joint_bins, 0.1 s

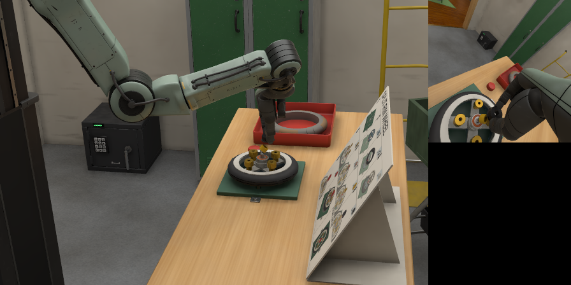R joints -32 21 85 38 -101 -80, 440 374 126, 1 2 -100, -51 86 1, 11, tips 19 34 149, 21 75 150, 8 54 76, -13 51 68. Torso joints 828. Camera 1049 -1080 804, -42 81 -41, 89 45 -5

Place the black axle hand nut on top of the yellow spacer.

129 128 128 127 127 127 0 128 128 128 128 128 128 128 128 128 128 128 128 128
